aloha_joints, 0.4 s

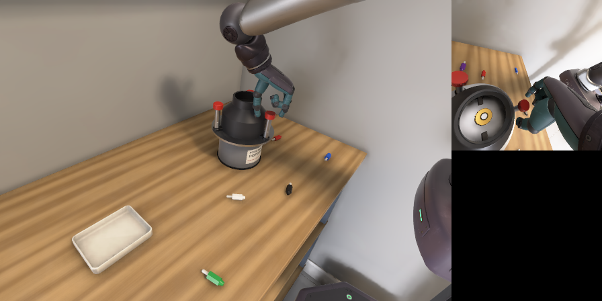R joints -25 44 -28 77 -5 90 138, 522 -20 194, 0 -1 -100, -74 -67 0, 33, tips 14 13 124, 15 79 125, 7 43 74, -10 40 65, -21 39 58. Torso joints 709. Base. Camera 308 545 483, 42 -70 -58, -82 -56 8
[-0.430, 0.768, -0.493, 1.350, -0.095, 1.577, 2.408, 0.35, 0.014, 0.013, 0.124, 0.015, 0.079, 0.125, 0.007, 0.043, 0.074, -0.010, 0.040, 0.065, -0.021, 0.039, 0.058, 0.709, 0.000, 0.000, 0.000]

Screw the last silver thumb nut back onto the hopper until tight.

[-0.434, 0.741, -0.501, 1.338, -0.105, 1.612, 2.394, 0.32, 0.015, 0.014, 0.124, 0.015, 0.079, 0.125, 0.007, 0.043, 0.074, -0.010, 0.040, 0.065, -0.021, 0.039, 0.060, 0.709, 0.000, 0.000, -0.001]
